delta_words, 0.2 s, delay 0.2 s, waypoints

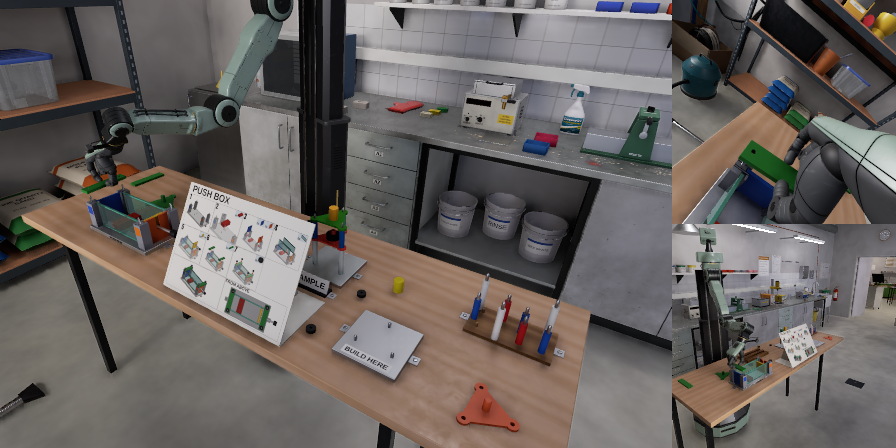R -757 594 1286, -2 100 1, -84 -2 54, 14, tips 22 33 129, 23 79 130, 8 54 76, -14 52 68. Base. Camera 734, 1 49 87, 100 -2 0

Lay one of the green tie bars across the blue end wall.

R down 9 near 1 tipleft 1 close 14t501505497i501493497m500500500r500500500 B500500500
